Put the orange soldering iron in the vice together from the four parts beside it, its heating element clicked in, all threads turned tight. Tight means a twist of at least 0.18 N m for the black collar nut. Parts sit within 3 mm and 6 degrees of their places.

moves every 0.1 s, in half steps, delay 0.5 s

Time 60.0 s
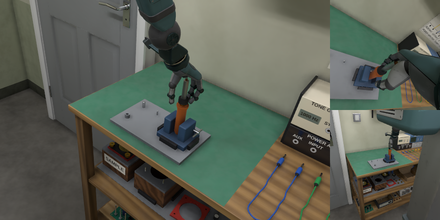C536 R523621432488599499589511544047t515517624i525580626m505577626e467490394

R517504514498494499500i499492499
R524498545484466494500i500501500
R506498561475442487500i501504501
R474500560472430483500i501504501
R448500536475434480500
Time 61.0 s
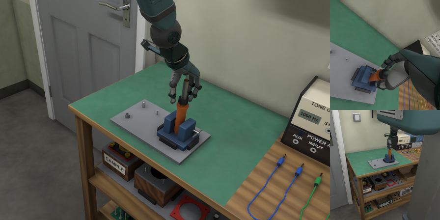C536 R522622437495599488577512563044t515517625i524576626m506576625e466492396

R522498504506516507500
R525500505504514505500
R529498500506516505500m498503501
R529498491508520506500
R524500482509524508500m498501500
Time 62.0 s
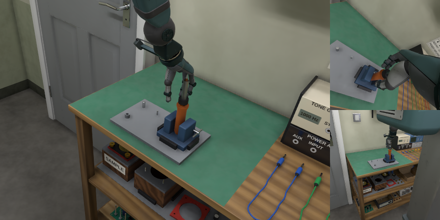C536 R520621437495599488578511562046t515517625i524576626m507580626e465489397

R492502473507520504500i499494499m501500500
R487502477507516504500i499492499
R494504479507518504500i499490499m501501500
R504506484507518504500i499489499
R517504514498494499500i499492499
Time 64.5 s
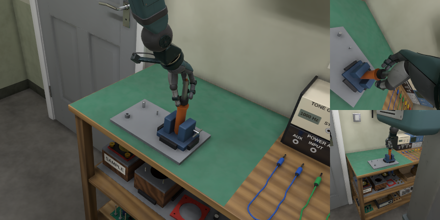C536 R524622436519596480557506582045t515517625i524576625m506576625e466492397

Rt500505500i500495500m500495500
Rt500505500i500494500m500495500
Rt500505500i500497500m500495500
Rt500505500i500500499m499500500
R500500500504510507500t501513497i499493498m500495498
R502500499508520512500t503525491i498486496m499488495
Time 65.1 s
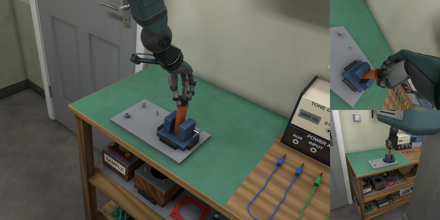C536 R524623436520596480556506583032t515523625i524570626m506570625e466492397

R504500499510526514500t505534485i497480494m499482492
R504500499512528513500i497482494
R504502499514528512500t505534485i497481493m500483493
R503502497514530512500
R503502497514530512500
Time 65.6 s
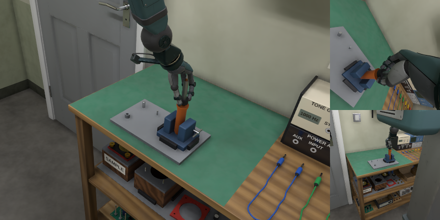C536 R524623436518596480558506581024t514528625i524567625m506567625e466492397

R503502497514530512500
R503502497514530511500
R503504495516530510500
R503504495516530510500
R501504496517530509500
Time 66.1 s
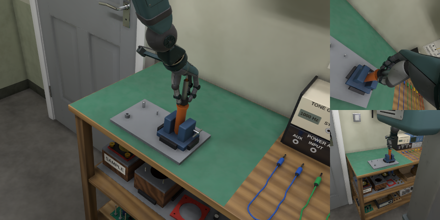C536 R524623436502599489576505565021t514529624i523565625m506565624e466492396

R501506496517530507500
R500506494517528507500
R500506494518528505500
R500508494518528505500t509535485
R500508494518526505500
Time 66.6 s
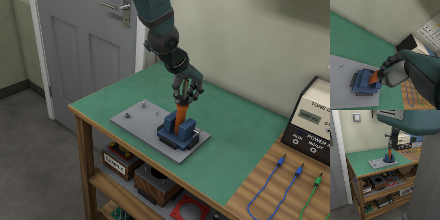C536 R524623436492600504590506543021t513529624i524564625m506565625e467493395

R500506494518524503500
R500508494520524503500
R500508494518522503500t512535485
R501508496511514501500
hold
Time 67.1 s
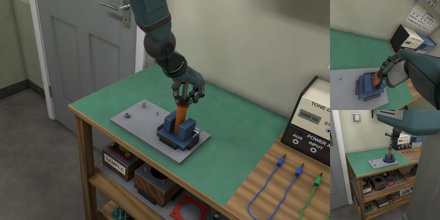C536 R525623435490597523598506520020t511529624i524564625m506565624e468493394

Rt514535485
hold
Rt511527490i497486495m499487495
Rt504510498i499495499m500495499
Rt499499500i500501500m500501500
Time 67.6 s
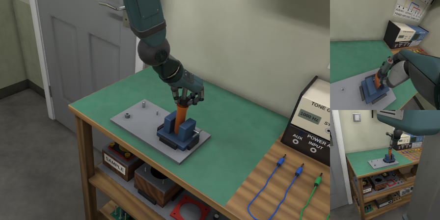C536 R525623435494592538600506503020t509529624i524564625m506565625e468494393

Rt500497500i500503500m500503500
R499506498t500496500i500505500m500505500
Rt504491500i500509500m500510500
Rt505493500i500507500m500507500
Rt504496500i500503500m500502500
R500500500498498499500t503500500
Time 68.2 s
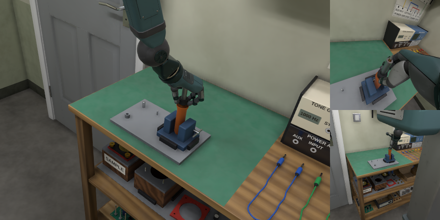C536 R525623435494592538600506502023t509528624i524565625m506566625e468494393

R501498502490486495500
R499498504478468490500
R498496509466450483500
R497496509456436480500
R497494509453428476500
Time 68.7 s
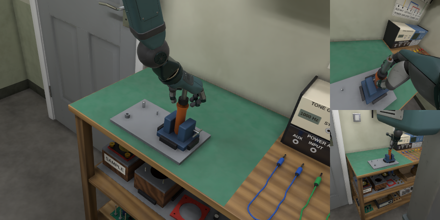C536 R525624435494592538600506502040t513519624i524574625m506575625e468494393

R495496510453428476500
R493502506461438480500
R497500505470452484500
R499498502480466489500
R498498501488480493500
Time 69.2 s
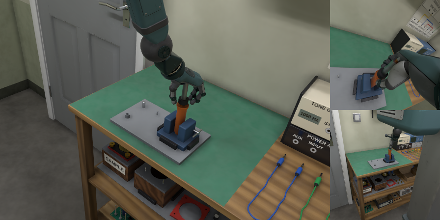C536 R524623435495599514594499535038t515520624i524573625m506574625e468493394

R498500501493490498500
R498500501498496499500
R500500500
hold
R500500500500500500500
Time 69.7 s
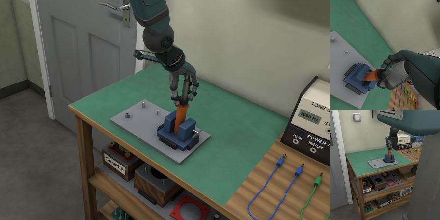C536 R524623436512598484565504576038t515520624i524573625m506574625e466492397

R500500500
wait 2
Rt500504500i499495500m500496500
R500500500501502502500
Rt500504500i500494500m500496500
Rt500504500i500495500m500496500
Ri500495500m500496500
Rt500503500i500499499m500496500
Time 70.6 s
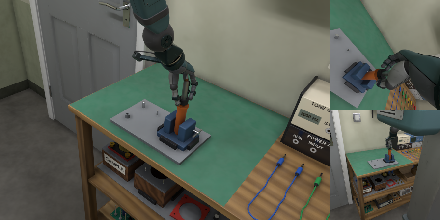C536 R524623436515597481562506579038t515520624i524573625m506574625e466492397

Rt500501500m500499500
Rt501512497i499492498m500495498
R501500498503508503500t502522493i498487497m500491496
R503500497507514508500t502520494
R503500497507518510500t503522493i498487496m500490496
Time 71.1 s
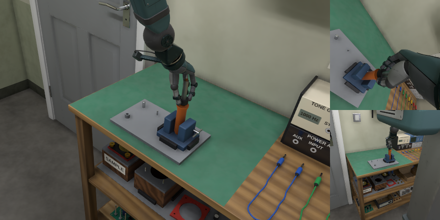C536 R524623436514597481562506578026t515525624i524566626m506567625e466492397

R503500497509520510500t503524492i498486496m500489496
R503500497509520510500t504527490i498485495m499488495
R503500497509520508500t505531487i497484494m499486494
R503500497509520508500t505532487i497483494m499485494
R505502494511520507500
R505502494511522507500
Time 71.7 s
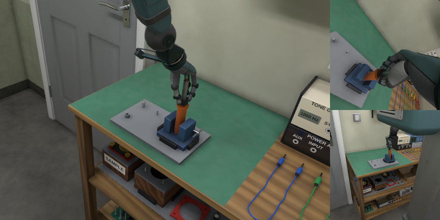C536 R524623436508598484568506573022t514528624i524565625m506566624e466492397

R505502494511522507500
R505502494511522507500
R504502493511522507500t509532487
R504504493512522507500
R502504493512522505500
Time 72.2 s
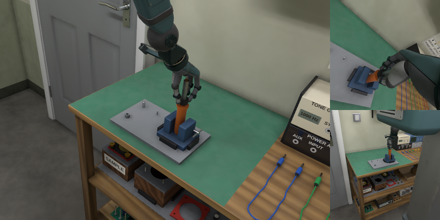C536 R524623436499600492580506560021t513528624i525563625m506566624e467493396

R502504493512520505500
R504504493512520505500t511531487
R504506493512520505500
R504506493512520505500t513532487
R502506493512520505500
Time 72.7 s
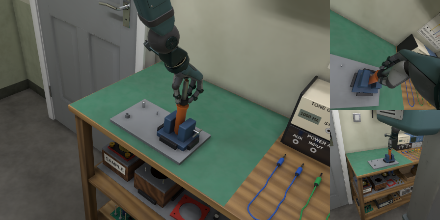C536 R524623436492600503589506544020t511529623i525562625m506566624e467493395

R502506491514520504500
R502508491514520504500
R502508491514520504500t514532486m499484493
R502508491511518503500
R502510491511516503500
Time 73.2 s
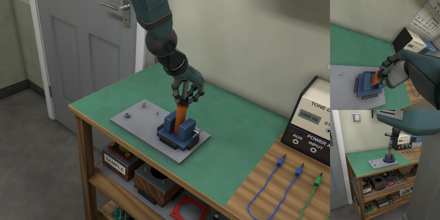C536 R524623436490598515596505529020t510529623i525562625m506566624e468493394

R502508493507512502500t515532486i495484493
R502508493
hold
Rt516532486
Rt513524491i497487495m500488495
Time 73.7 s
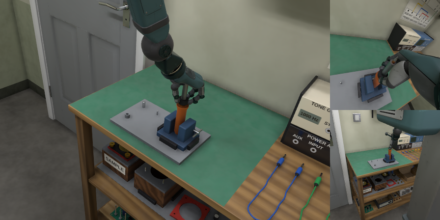C536 R524623436491595528599505514020t510529623i525562625m506566624e468493393

Rt504509498i499495499m500496499
Rt499499500i500501500m500501500
Rt499497500i500503500m500503500
Rt500496500i500505500m500505500
Rt502492501i499509500m500509501
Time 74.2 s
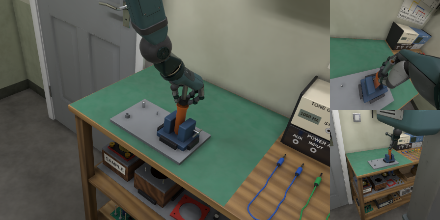C536 R524623436492594532599505510020t511529623i524563625m505566624e468493393

Rt503494501i499509500m500505501
Rt503497501i500505500m501501501
R500500500499498498500t502500500i500501500
R501498502493488496500t502500500i500498500
R499498504484476494500
